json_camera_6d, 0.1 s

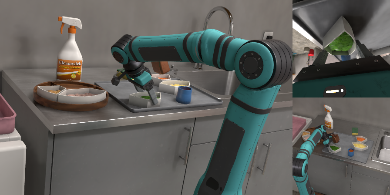R 6 -2 1535, 35 74 57, -55 -33 76, 84. Camera 511, 14 -94 -31
{"arm": {"position": [0.006, -0.002, 1.535], "rotation": [-0.757, 0.583, -0.296, -0.554, -0.333, 0.763], "gripper": 0.084}}

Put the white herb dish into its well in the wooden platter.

{"arm": {"position": [0.005, -0.026, 1.527], "rotation": [-0.752, 0.585, -0.302, -0.562, -0.331, 0.758], "gripper": 0.073}}
